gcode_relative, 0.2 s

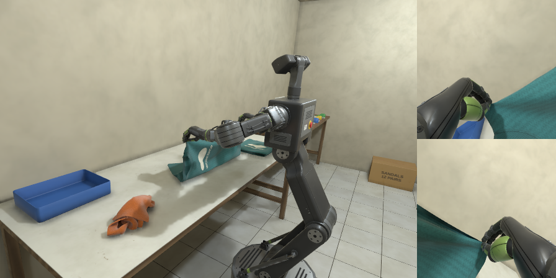R 469 -301 1052, 68 1 -73, 73 2 68, 0, tips 16 46 122, 19 60 126, 4 57 125, -12 53 122, -28 55 109. L 459 303 1055, 69 2 -73, -73 -2 -69, 0, tips 15 -51 120, 21 -57 125, 4 -53 124, -12 -51 122, -28 -54 109. Base. Camera -374 1332 1438, 54 -80 -27, -82 -57 5

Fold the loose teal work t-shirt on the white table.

T1 G91 G1 X-16.7 Y-0.8 Z-16.8 A0.2 B-2.2 C0.0 S0.0
T2 G91 G1 X-16.3 Y-0.1 Z-17.0 A0.1 B-2.2 C0.0 S0.0
